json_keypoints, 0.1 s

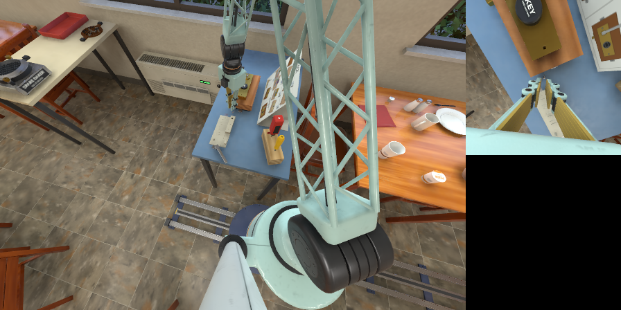R 716 262 69, -1 1 -100, -69 -72 0, 13. Base. Camera 41 214 793, 43 3 -90, 6 -100 0
{"arm": {"points": [717.9, 260.7, 189.2, 728.0, 274.5, 69.3, 704.8, 250.3, 69.2]}, "base": [0.0, 0.0, 0.000]}

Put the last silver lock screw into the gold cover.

{"arm": {"points": [716.4, 261.6, 184.3, 726.4, 275.5, 64.4, 703.5, 251.1, 64.3]}, "base": [0.0, 0.1, 0.000]}
